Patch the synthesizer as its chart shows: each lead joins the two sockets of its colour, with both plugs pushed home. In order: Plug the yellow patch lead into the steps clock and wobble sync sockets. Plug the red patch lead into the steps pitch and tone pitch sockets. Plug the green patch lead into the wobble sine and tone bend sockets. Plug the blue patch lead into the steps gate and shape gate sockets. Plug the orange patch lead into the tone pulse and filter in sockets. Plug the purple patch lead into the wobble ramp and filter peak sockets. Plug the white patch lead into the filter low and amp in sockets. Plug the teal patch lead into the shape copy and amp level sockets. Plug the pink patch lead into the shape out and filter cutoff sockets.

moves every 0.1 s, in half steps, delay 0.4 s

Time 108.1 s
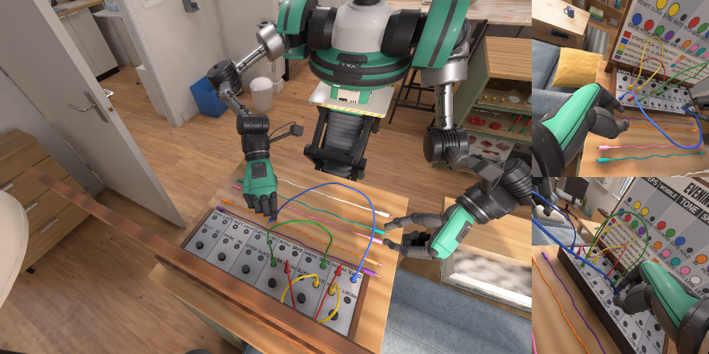C546 R494622333512595472501472404001t514534624i516555625m506545566r490542559l478541553e457591448 L556618314429557540524466591007t515469624i515437626m506457574r490460566l478461559e620625388

R502492512510522470500
R502494512510520472500
R502494512510520472500
R504496512510520470500
R504498512509520469500
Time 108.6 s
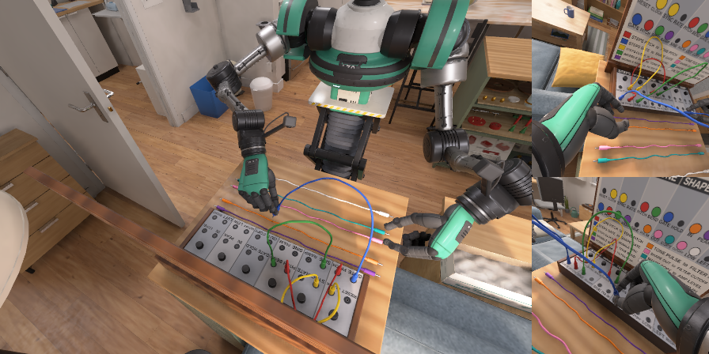C546 R495620336537590476473485405001t514534624i516555625m506545566r490542559l478541553e456593451 L556618314429557540524466591007t515469624i515437626m506457574r490460566l478461559e620625387

R503498514508522471500
R505500515510522472500t500507498l501500501
R505500515510520472500
R505504515510520470500
R505502515509520469500
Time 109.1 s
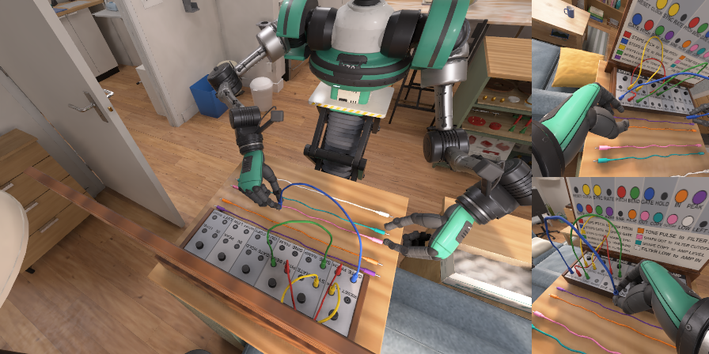C546 R496618339554580474455502411001t514534624i516555625m506545566r490542559l478541553e456595453 L556619314429557540524466591007t515469624i515437626m506457574r490460566l478461559e620625387

R505502515508520471500
R504502512508516475500e498504514
R504502510506512481500e498500510
R502502505505508489500t503507499
R501502503
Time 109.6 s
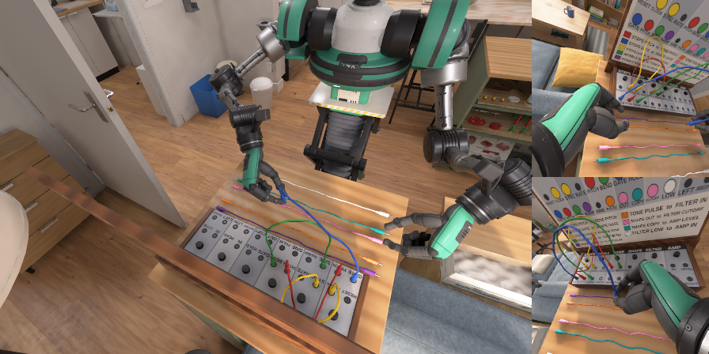C546 R498618343570563467441526424000t512535624i516555625m506545566r490542559l479541554e455599459 L556619314429557540524466591007t515469624i515437626m506457574r490460566l478461559e620625387

hold
hold
hold
hold
R491498485497494503500
